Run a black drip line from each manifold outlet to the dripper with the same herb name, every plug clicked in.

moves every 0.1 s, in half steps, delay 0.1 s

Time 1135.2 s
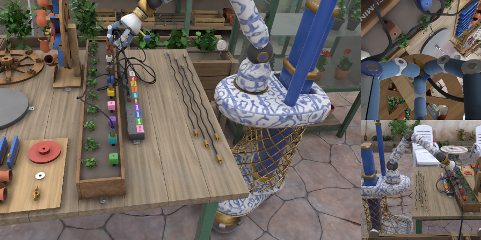C539 R446647547438566457451425455011t500489631i514506632m487506632e554572551

hold
hold
R500498497t500499500
R502498496i487499491
hold
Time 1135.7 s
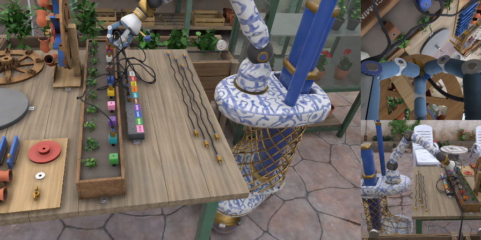C539 R446647546438565457452425456011t500489631i514506632m487506632e554571551

hold
hold
R512508489500516497500
R524518479499530496500
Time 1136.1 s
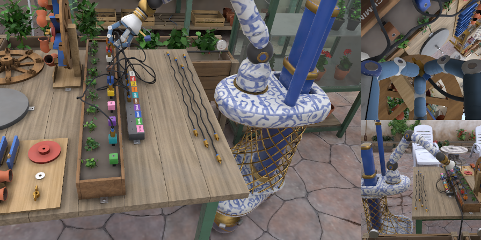C539 R446648546437566458450425456012t500488631i514506632m487506632e554571551

R530526477499536496500
R524538482501536494500
R514546489502530496500
R506548495500524497500
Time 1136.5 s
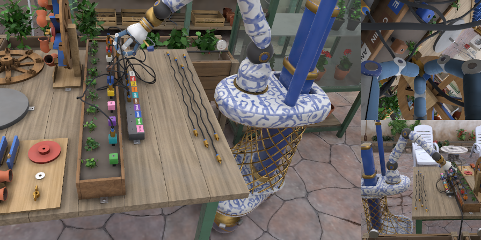C539 R451655542431568475438427471012t500488631i514506632m487506632e561568546

R493542500500516497500
R479532506500512497500t500504497i490496494m510496494
R470518510
R465506514i490496493
